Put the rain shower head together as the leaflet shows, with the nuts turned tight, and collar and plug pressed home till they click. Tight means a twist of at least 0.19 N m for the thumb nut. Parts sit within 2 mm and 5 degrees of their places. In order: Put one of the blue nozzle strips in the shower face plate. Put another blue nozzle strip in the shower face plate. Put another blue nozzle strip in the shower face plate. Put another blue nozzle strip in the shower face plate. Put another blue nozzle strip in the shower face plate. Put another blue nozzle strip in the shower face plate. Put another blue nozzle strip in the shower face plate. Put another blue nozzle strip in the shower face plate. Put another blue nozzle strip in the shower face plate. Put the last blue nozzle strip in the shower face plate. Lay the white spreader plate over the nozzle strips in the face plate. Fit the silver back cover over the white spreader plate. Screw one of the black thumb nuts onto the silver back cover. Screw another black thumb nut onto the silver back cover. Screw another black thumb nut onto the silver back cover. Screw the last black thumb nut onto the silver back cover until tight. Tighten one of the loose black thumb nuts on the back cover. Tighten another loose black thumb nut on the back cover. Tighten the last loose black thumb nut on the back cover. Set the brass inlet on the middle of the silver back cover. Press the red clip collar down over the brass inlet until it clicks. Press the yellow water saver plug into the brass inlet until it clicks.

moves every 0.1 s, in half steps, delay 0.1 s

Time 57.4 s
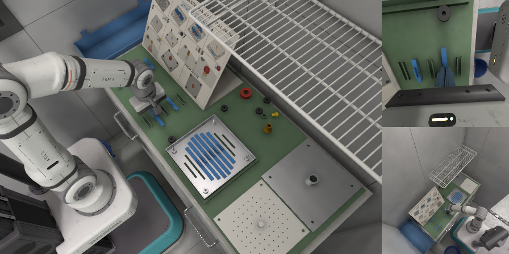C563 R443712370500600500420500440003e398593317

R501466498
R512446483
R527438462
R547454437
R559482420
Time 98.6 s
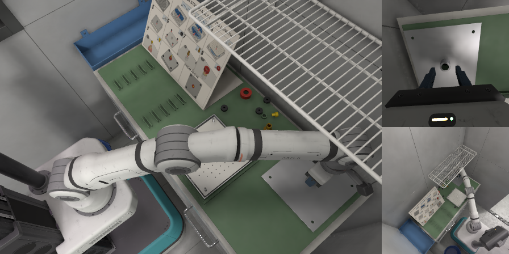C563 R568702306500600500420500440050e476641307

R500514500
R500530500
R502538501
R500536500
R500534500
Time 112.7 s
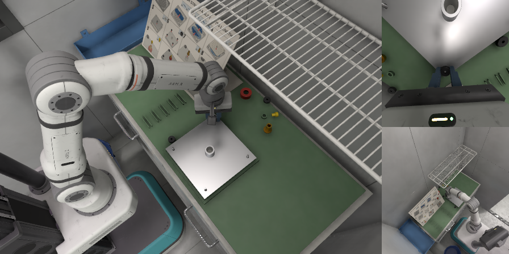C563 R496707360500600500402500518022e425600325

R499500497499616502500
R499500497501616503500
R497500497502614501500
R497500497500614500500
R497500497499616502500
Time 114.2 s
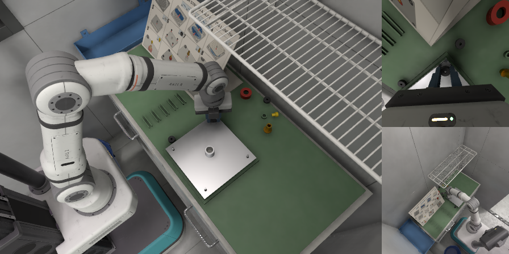C563 R496707360500600500598500483022e425600325

R500500500502616501500
R500500500502606501500
R500500500500568500500
hold
hold
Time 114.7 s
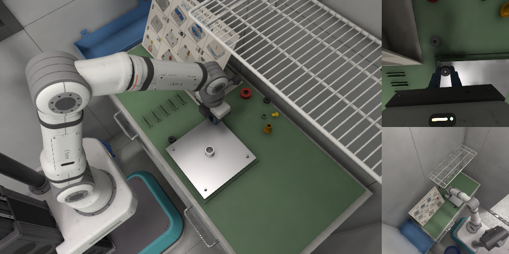C563 R495707360500600500562500422022e425600325

hold
R500500500500500500510
hold
hold
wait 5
R500484500
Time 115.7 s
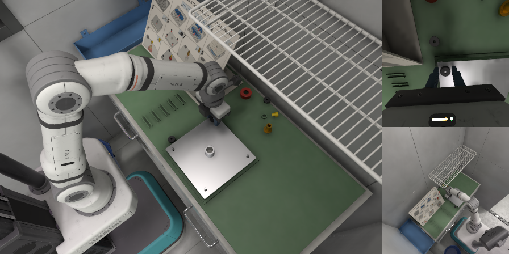C563 R496707360500600500562500422032e425600325

R502470501500494500504
R508468509503466499500
R513480519506434496500
R519490527510410495500
R521496528510400495500
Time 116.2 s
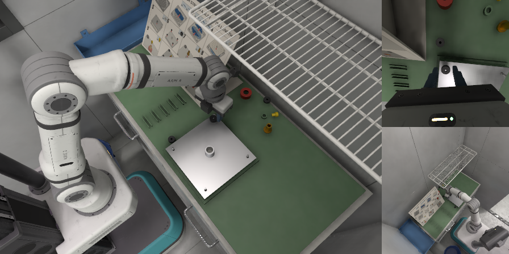C563 R497701362502600503584500446036e424600324

R521500528511396497500
R520500530511394499500
R518502529512394502500
R516506530511396504500
R514512528511398506500
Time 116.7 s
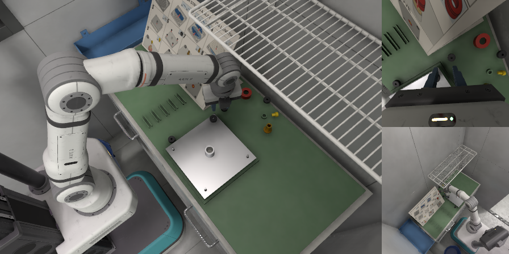C563 R503701371492599513589501546036e432604327

R514516523509404505500
R510516516507428504500
R505510510505454504500
R503504505502476501500
hold
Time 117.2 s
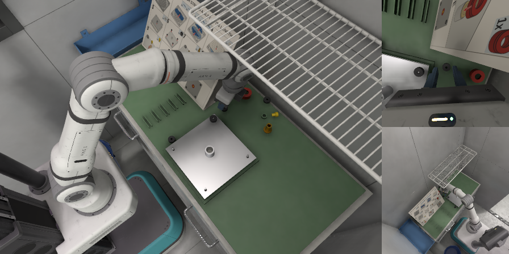C563 R505704375482598511551500586036e440610332

hold
hold
R500512500
R498524499
R498534499
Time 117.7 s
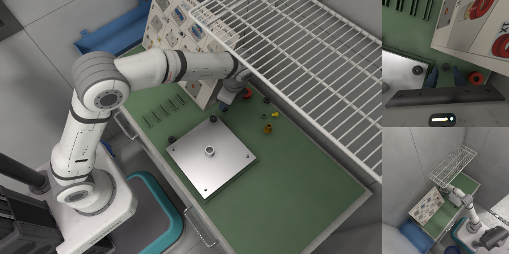C563 R505706375482598510550500587036e441610332

R500536500
R500532500
R500524500
R498514499
hold
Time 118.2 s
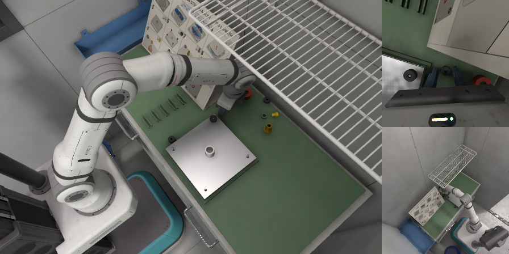C563 R505714375482598510550500587036e443612333

R500500500
R500498500500500500464
hold
hold
hold
hold
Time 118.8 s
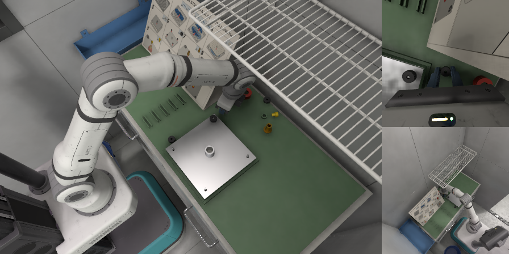C563 R505714375482598510550500587023e443612333

hold
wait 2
R501486498
R501470496500494500500
R502462482500466500500
R505466466500434500500
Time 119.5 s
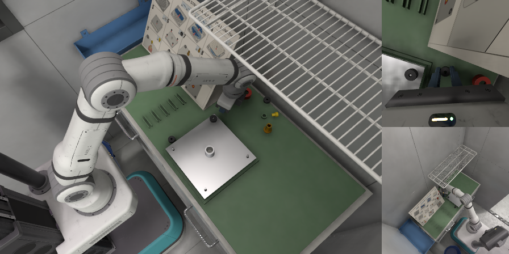C563 R505709373481598508541500591022e442611332

R509472452500410500500
R511476447500400500500
R509482444498396499500
R511488447498394499500
R513492447498394499500
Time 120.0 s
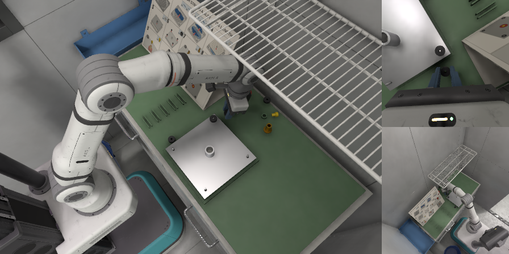C563 R508704361481598493464500593022e441610330

R513494447500394500500
R513494447500394500500
R515492448501394498500
R517492449498394499500
R516492450498394499500
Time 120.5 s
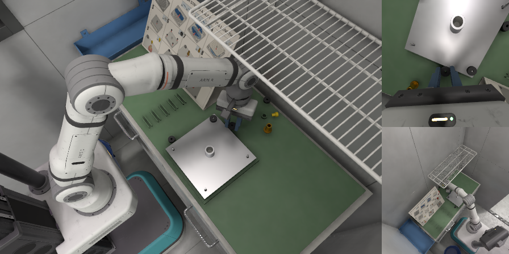C563 R511702347495598480403500523022e436606326

R515492452501394498500
R515492452501394498500
R515492454501396498500
R514494456498396499500
R512496456498398499500
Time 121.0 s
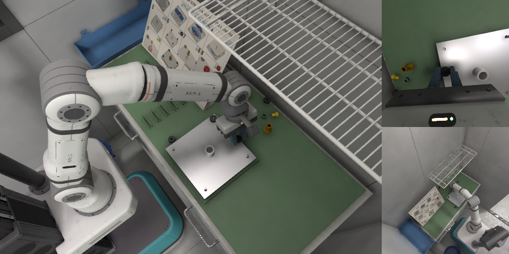C563 R515701335514598485425500433022e429601318

R512496457500406500500
R510496468501428498500
R507498479501452498500
R502498492498476499500
hold
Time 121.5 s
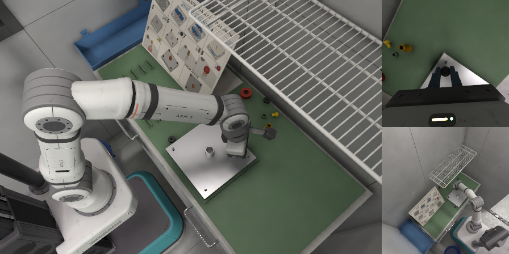C563 R518700327521598496481500402022e426599314

R500500500
hold
hold
hold
R507502498
R516506497
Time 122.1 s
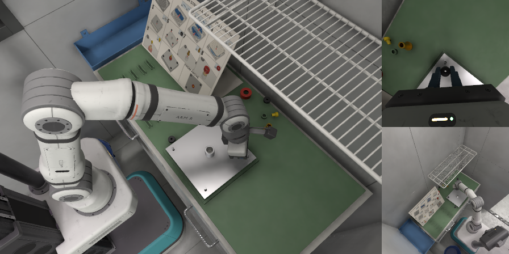C563 R518700327520598496483499402022e426600314

R520510496
R518512495
R511510497
R504508499
R500508500
